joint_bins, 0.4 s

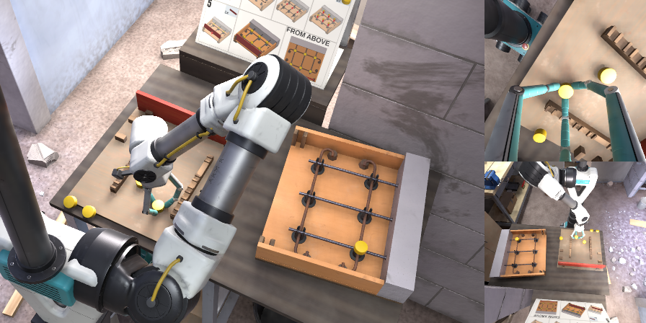R joints 133 12 -134 140 92 -42 108, 371 -8 23, 0 0 -100, 100 7 0, 27, tips 0 -19 199, 18 10 199, -18 10 199. Torso joints 280. Base. Camera -236 -400 1243, 55 16 -82, 37 -93 6

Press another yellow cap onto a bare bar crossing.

128 128 127 128 127 128 128 17 128 131 128 125 127 127 131 127 127 128 128 128 128
